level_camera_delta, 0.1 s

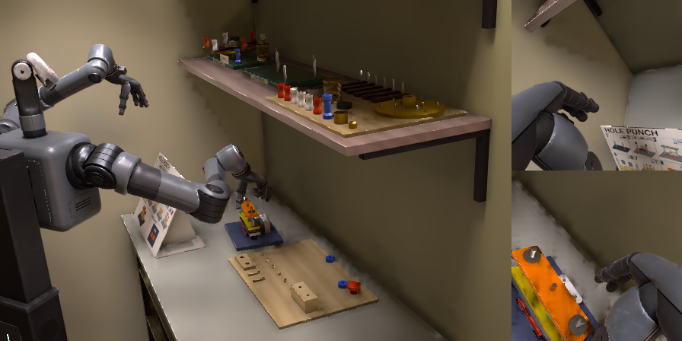R -71 797 1963, -8 100 4, 78 4 63, 96, tips 17 -13 122, 29 106 123, 6 107 124, -13 40 67. L -471 466 2106, 0 100 0, -49 0 -87, 96, tips 17 13 122, 29 -106 123, 6 -107 125, -18 -107 121. Base. Camera 1779, -2 33 94, 100 7 0

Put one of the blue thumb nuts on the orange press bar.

R501494500500500500496t500511502i499491501m500495500r500500500 B500500500
